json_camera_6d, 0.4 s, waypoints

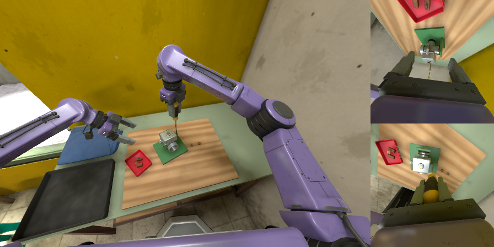R -45 -51 536, 0 68 74, 62 -58 53, 30. L -240 44 558, 63 42 66, -21 -72 66, 85. Base. Camera 641, 0 -67 -74
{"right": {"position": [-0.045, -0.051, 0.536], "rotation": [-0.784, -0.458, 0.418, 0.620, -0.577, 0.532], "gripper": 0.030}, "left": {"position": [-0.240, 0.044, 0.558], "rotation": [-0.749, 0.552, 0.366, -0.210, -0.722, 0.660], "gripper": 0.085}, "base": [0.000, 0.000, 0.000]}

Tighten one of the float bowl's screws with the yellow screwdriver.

{"right": {"position": [-0.045, -0.049, 0.540], "rotation": [-0.996, 0.070, -0.063, -0.094, -0.733, 0.674], "gripper": 0.000}, "left": {"position": [-0.240, 0.044, 0.558], "rotation": [-0.749, 0.552, 0.366, -0.210, -0.722, 0.660], "gripper": 0.085}, "base": [0.000, 0.000, 0.000]}
